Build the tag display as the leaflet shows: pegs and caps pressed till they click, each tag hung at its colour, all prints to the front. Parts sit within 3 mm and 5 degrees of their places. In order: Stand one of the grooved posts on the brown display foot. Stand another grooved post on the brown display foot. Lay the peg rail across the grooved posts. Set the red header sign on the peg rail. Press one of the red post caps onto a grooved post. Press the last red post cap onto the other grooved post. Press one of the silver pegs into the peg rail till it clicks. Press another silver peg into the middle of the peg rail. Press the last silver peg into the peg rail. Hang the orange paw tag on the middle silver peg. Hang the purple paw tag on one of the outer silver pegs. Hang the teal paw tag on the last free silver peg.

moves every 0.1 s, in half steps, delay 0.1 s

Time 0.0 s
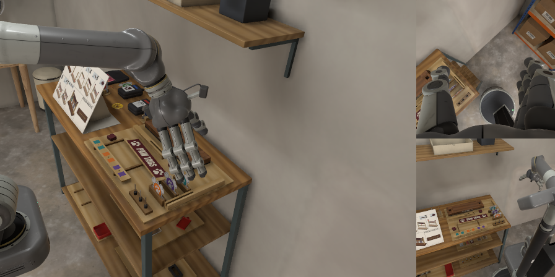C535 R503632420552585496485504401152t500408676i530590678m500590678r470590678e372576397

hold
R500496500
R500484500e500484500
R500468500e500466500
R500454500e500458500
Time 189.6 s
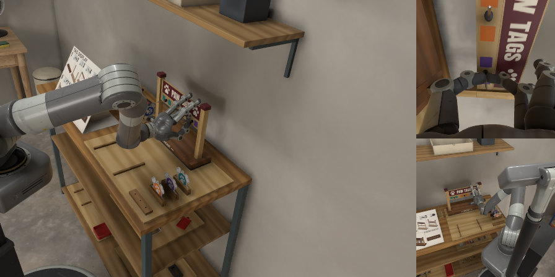C535 R498691546580506560505400503000t500489657i530604671m500509659r470606670e453610446

R492504493507500488500t500523482i500492504r500492504
R491502495507500492500i500494503r500492504
R495502497
R497500498501500498500
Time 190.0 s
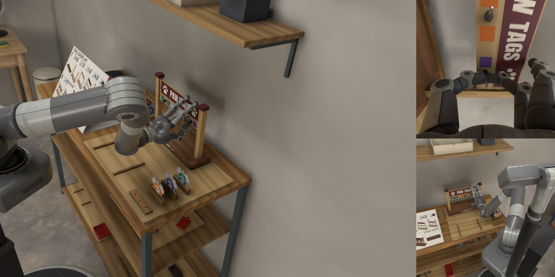C535 R497692545580498560498400498000t500489657i530596675m500509659r470597675e455615444

hold
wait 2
Rt500512492m500478486
Rt500500499m500499500
Rt500498500m500501500
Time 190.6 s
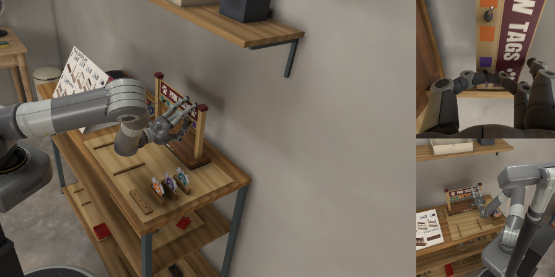C535 R497692545580497560498400498000t500489657i530595676m500509659r470595676e455616444

Rt500497500m500502500
Rt500497500m500503500
Rt500492500i500508496m500508500r500509496
Ri500516491m500508500r500517491
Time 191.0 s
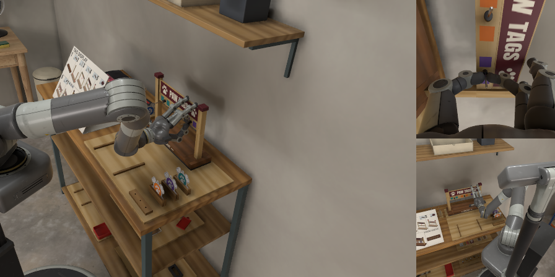C535 R497691545580497560498400498004t500485657i530595676m500512660r470595676e455616444

Rt500495500i500517490m500505500r500517490
Ri500516490r500516489
Ri500512491r500514489
R498502499i500510492r500511492
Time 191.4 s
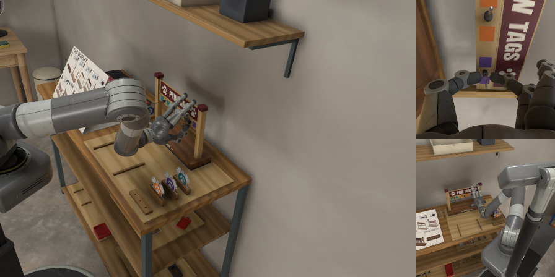C535 R497692545580497560498400498016t500479657i530616664m500519660r470616664e455616444

R497500498t500500501i500507494
R491500492r500503498
R482500487r500501499
R476500481i500501499
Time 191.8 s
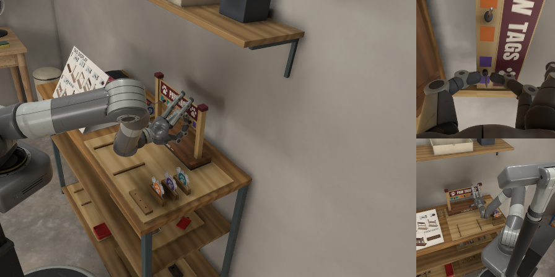C535 R495692543580497560498400498016t500479658i530624658m500519660r470625657e455616443

R473500479
R476500481r500503497
R480500486
R488500493
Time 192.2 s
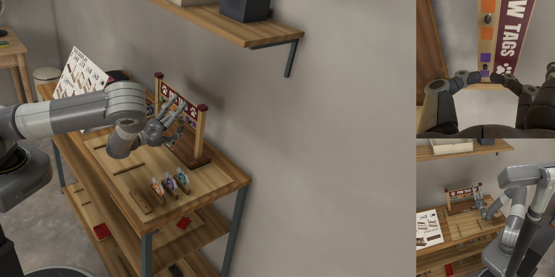C535 R490692539580497560498400498016t500479658i530624657m500519660r470622659e455616440

R495500497
hold
hold
hold
B493500500
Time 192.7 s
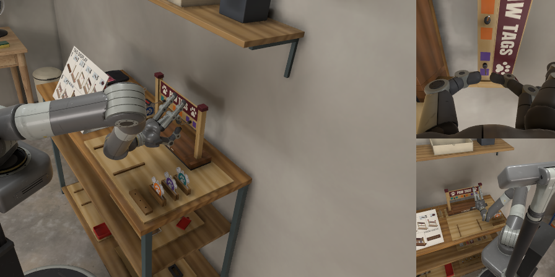C535 R489692539580497560498400498016t500479658i530624657m500519660r470622659e455617440

B481500500
B467500500
B456500500
B447500500
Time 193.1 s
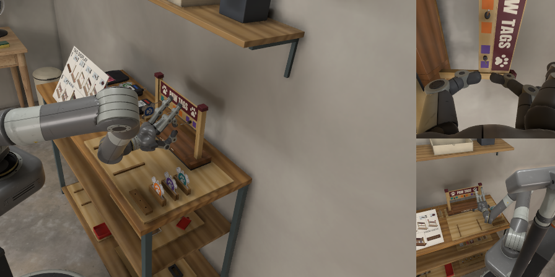C535 R483692527580497560498400498016t500479658i530624657m500519660r470622659e449617428

B442500500
B439500500
B439500500
B443500500
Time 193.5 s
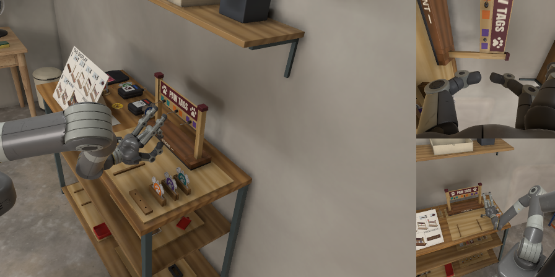C535 R470692504580497560498400498016t500479658i530624657m500519660r470622659e437617405

B451500500
B461500500
B473500500
B486500500
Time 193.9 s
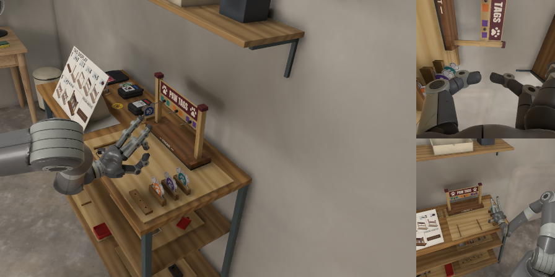C535 R462691488580497560498400498016t500479658i530624657m500519660r470622659e428617390

hold
hold
hold
hold
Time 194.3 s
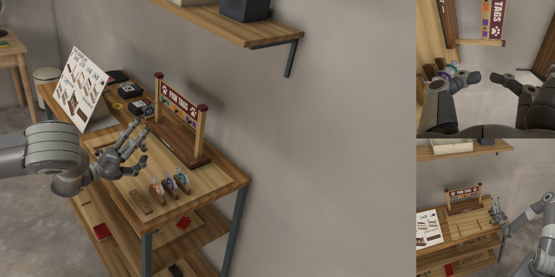C535 R461692488580497560498400498016t500479658i530624657m500519660r470622659e428617389

hold
hold
Rt500478511i500502499m500490503r500504496
Rt500467514m500496505
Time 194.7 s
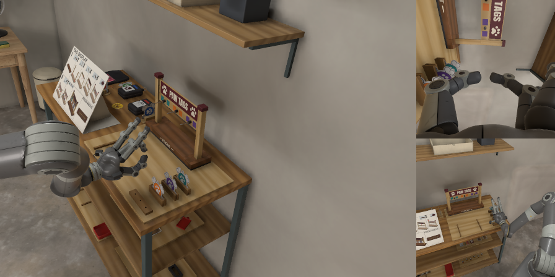C535 R461692488580497560498400498018t500476661i530625656m500517661r470622659e428617389

Ri500501499m500499505
Rt500481505m500506506
Rt500490502m500506506
Rt500496501m500506506
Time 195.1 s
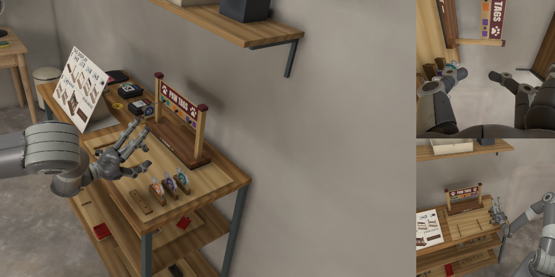C535 R461692488580497560498400498049t500446672i530626656m500519669r470622659e428617389

Rt500498501m500506506
Rt500497501m500507505
Rt500494502m500507505
Rt500492502m500506504
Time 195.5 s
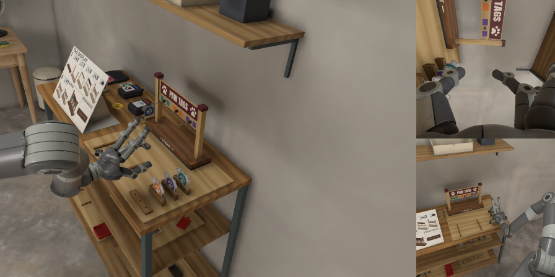C535 R461692488580497560498400498063t500441675i530626655m500527676r470622659e428617389

hold
hold
R498502496506500506500
R495506490512500514500
R492512479521500524500
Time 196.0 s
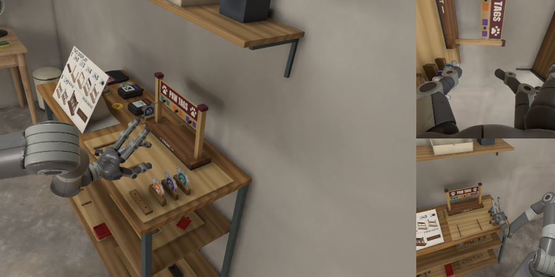C535 R461692487580498560501400495073t500435676i530626655m500531678r470622659e428617387

R490518473530500535500
R492526467540502543500
R496534460544504547500
R497540458544506550500
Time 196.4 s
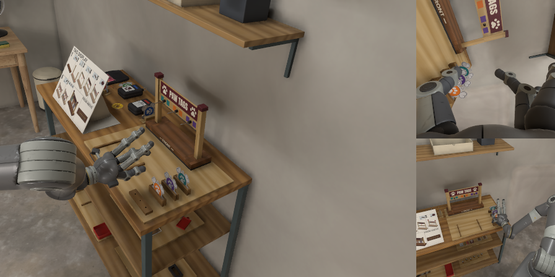C535 R459697481581506559528409470073t500435676i530626655m500531678r470622659e428623374

R501542459546506551500
R505542461547508550500
R507544465544510550500
R510546468544512550500
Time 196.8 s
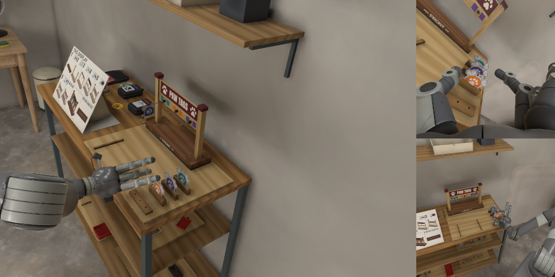C535 R460707472580516558555442440073t500435676i530626655m500531678r470622659e426633358

R514546473544514547500
R515542479540514543500
R515534486532512536500
R513524494524508526500
